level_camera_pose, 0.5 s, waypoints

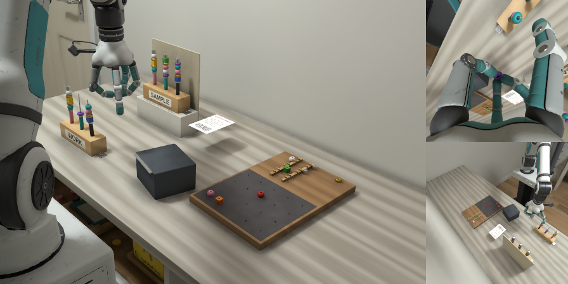R -235 440 1097, 1 100 0, 83 -1 56, 12, tips 0 -13 132, 89 -29 145, 9 12 132, -8 11 132, -89 -29 145. Base. Camera 622, 2 46 89, 100 -3 0
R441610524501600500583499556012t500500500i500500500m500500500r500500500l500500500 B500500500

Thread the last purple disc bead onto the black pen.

R421615532501600500571500570000t500503498m495495495r504496497
